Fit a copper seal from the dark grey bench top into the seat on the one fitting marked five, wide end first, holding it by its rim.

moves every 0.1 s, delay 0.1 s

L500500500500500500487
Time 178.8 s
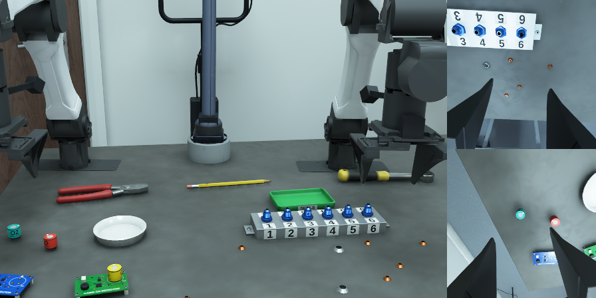C519 R415576439501600501600499500075 L562578439499600500600501501075

L496507497
L489518493501499501479
L482531490
L476544489502498501487
L475555491504498501500
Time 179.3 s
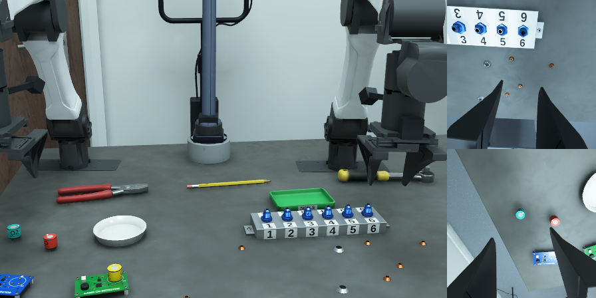C519 R415576439501600501600499500075 L561579437499600499600501500039

L480559495505497501487
L487555498505497500500
L493548499504497500500
L495539500503497500500
L496530500
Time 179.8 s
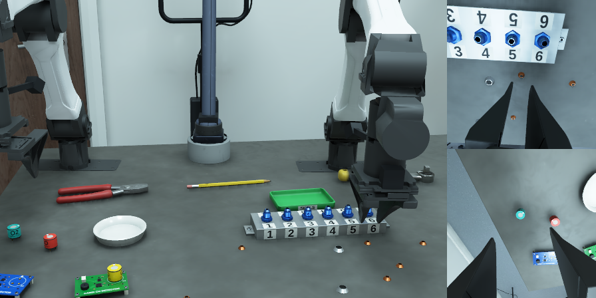C519 R415576439501600501600499500075 L556595437499600506600501502024

L496521500502498501500
hold
hold
L497510501
hold
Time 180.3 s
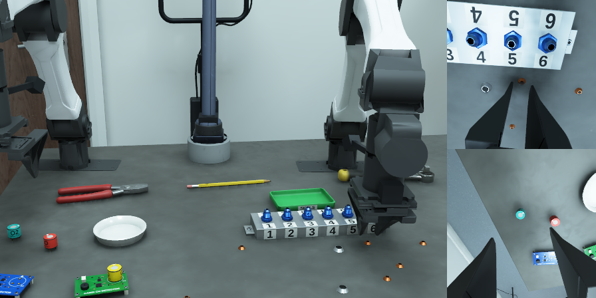C519 R415576439501600501600499500075 L556599437499600506600501503024

hold
L497513499500500501500
L497517497498500501500
L498519497
L498519499498500500500
L499517500499500500500
L499515502
